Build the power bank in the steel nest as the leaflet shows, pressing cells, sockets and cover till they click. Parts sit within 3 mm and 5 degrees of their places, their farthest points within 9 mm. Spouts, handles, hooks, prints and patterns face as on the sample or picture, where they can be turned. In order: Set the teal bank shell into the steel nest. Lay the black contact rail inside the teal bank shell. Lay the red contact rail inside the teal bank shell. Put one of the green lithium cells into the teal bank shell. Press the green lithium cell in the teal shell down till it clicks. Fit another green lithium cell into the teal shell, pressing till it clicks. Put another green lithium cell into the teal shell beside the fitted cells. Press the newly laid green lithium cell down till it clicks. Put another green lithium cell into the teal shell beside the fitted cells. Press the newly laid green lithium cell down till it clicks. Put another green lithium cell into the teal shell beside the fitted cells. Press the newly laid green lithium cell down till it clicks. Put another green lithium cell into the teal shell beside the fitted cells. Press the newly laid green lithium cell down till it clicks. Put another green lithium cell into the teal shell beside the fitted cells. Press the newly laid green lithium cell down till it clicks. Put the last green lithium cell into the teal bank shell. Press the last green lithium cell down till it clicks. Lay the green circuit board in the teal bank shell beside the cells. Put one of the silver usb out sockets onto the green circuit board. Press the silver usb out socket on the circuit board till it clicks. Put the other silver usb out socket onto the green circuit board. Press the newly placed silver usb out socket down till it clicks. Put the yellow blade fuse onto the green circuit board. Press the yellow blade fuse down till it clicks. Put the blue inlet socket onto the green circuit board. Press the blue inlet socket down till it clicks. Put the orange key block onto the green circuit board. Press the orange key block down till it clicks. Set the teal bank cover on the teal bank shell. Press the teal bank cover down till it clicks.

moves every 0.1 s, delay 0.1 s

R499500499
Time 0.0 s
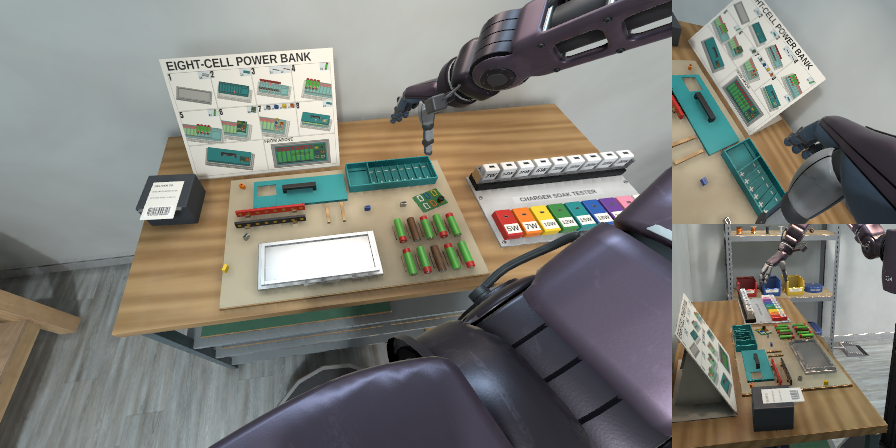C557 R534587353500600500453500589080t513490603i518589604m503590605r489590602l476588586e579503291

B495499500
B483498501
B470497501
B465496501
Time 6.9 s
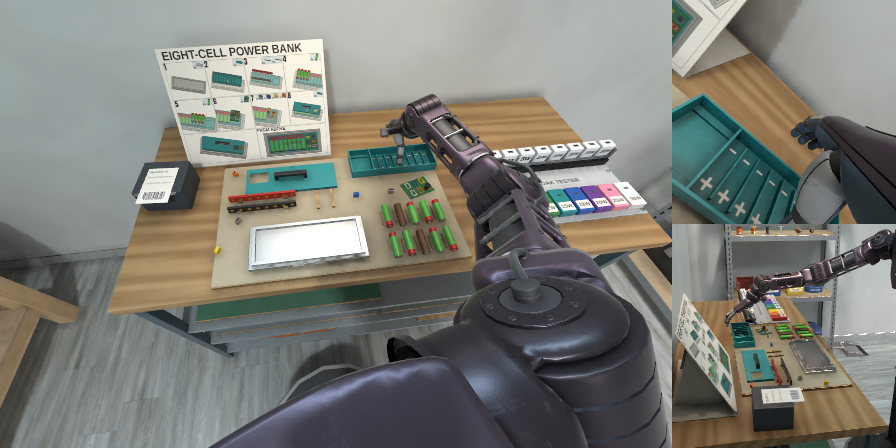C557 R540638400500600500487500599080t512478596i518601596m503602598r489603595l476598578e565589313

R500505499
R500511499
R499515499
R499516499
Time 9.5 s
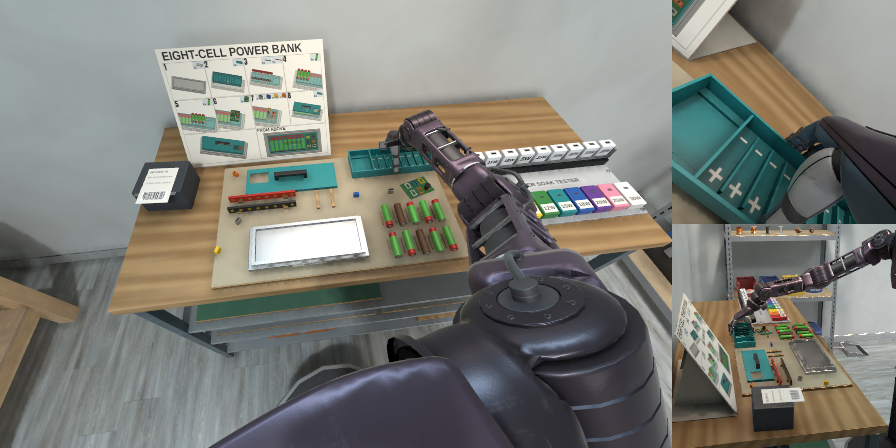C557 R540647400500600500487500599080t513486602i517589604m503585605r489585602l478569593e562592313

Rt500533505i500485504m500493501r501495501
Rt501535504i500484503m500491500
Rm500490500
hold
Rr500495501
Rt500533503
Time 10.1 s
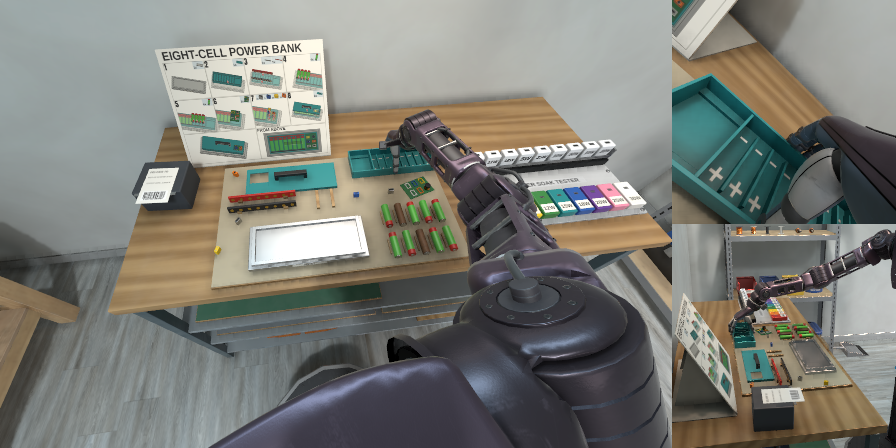C557 R540647400500600500487500599080t513490603i518586605m503585605r490585602l477580590e562591313

R499499500
R499491500
R498481499500498500500
R494469493500491500500
R489463485500483500500
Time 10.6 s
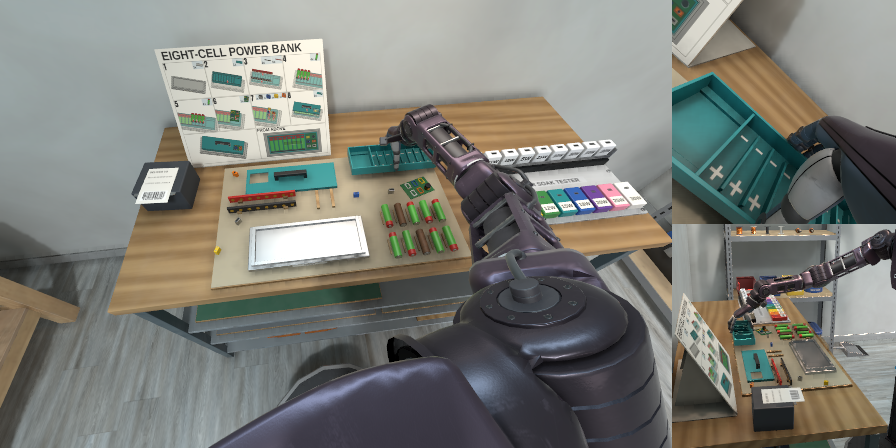C557 R540642399500600500485500599080t513490604i518586605m503585605r490585602l477580590e563590313

R483471478500474500500
R479483474500467500500
R476493472499464500500
R476497472499464500500
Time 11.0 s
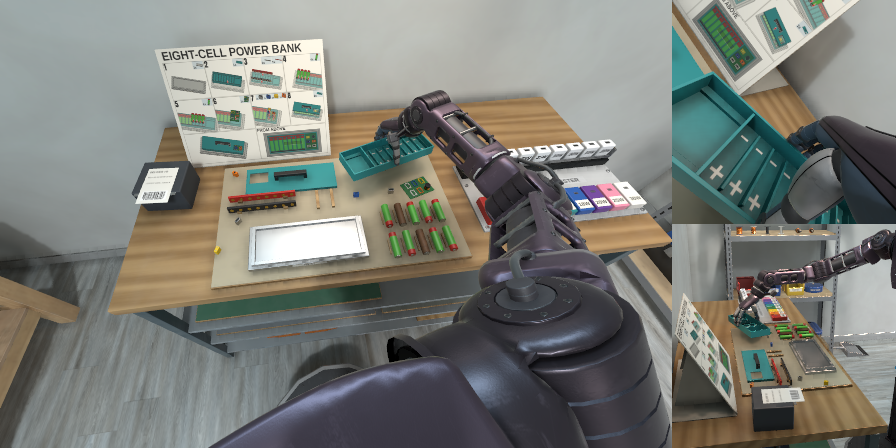C557 R533633392501600500450500587080t513490604i518586605m503585605r490585602l477580590e571587311

R476499471499463499500t499531503m500489500
R476499471500464499500
R476499471500464500500
R476499471499464500500
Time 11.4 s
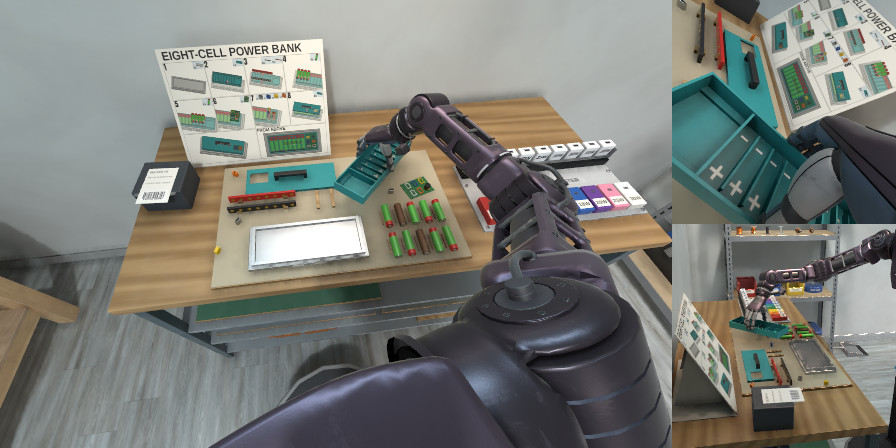C557 R524632381502600500415502553080t513490603i518586605m503585605r490585602l477581590e572587310

R476499471499463499500
R475499471500463499500e490496509
R475499471500463500500e491490511
R476499472500464500500e490486513
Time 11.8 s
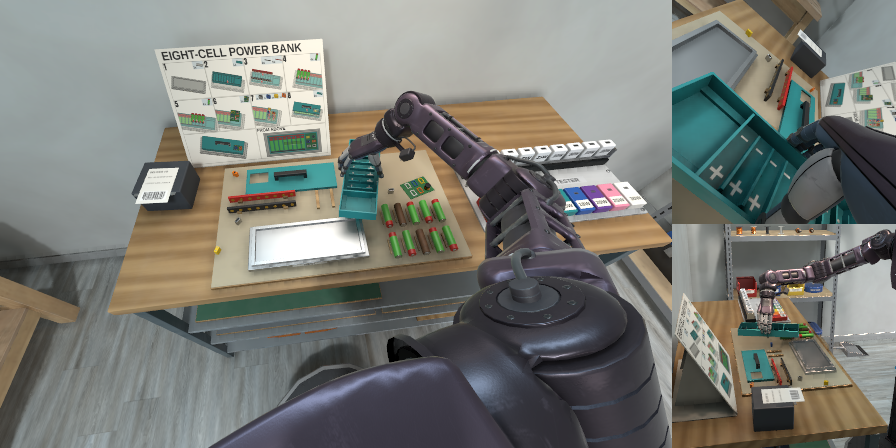C557 R515632369503600501400503506080t513490603i518586605m503585605r490585602l477581590e569587312

R476499471500464499500e488486514
R477499471500464499500t498531503e486486514
R477499471500464499500e484486514
R476499472500463500500e481485514
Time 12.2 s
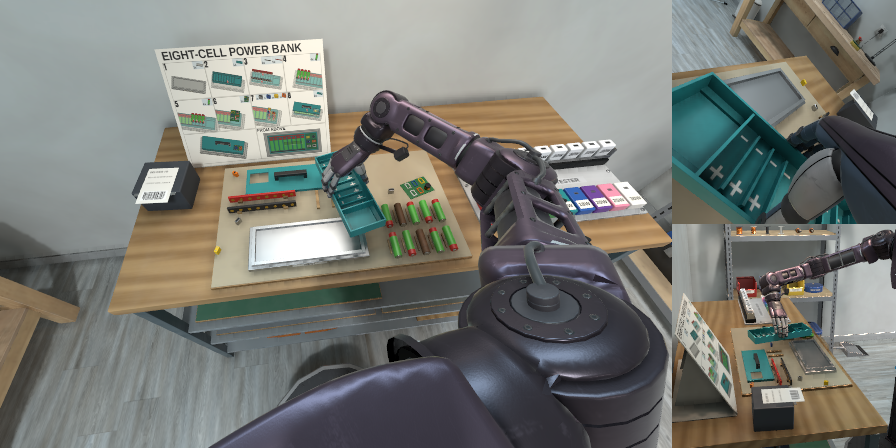C557 R506633359503600503409505458080t512490603i517586605m503585605r490585602l477581590e565582317

R476499471501463500500e479486514
R476499472501464500500e477482515
R477499471500465500500e474478516
R477499472500465499500e470477515
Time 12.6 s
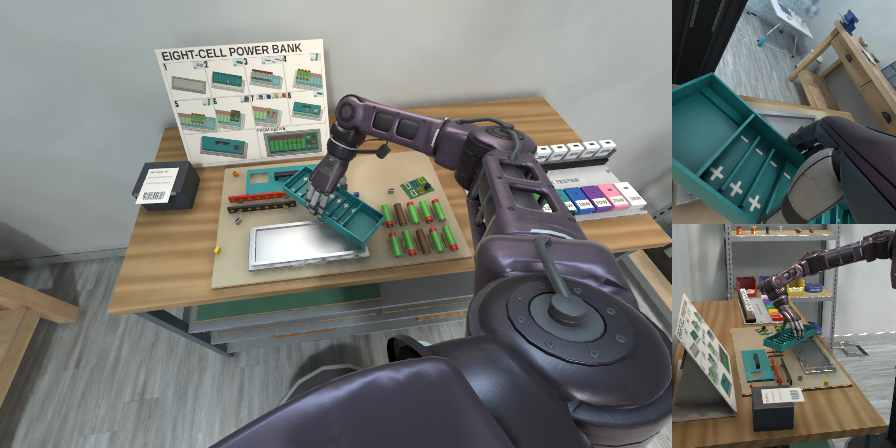C557 R496633348501600506441505419080t512490603i517586605m503585605r490585602l477581590e557576323

R478499471501464499500e468477513
R477499471501465500500e466478511
R478500472501466500500e464480509
R480502475500469500500e467484505
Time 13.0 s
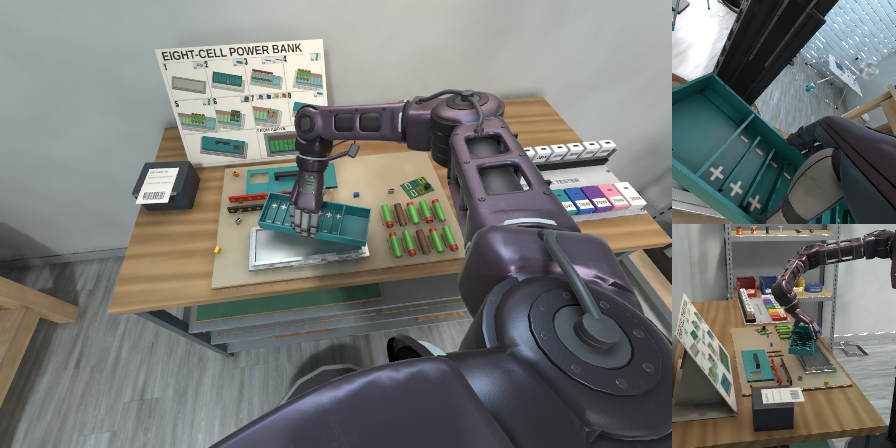C557 R487633337499600507486507401080t512490603i517586605m503585605r490585602l477581590e545567328

R487508483500478500500e472491503
R493513490500489500500e482496501
R498511496500496500500
R499504498t499530503i500486503m501488501r501493501
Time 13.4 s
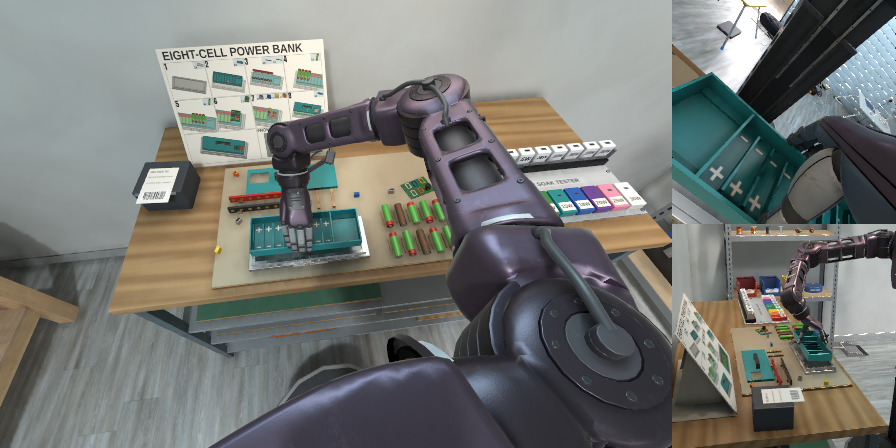C557 R483636331497600506513507401080t512490603i517586605m503585605r490585602l477581590e534562330

hold
hold
R500502500501500501500
R501505501502500502500e502498500
R501507500e500496500
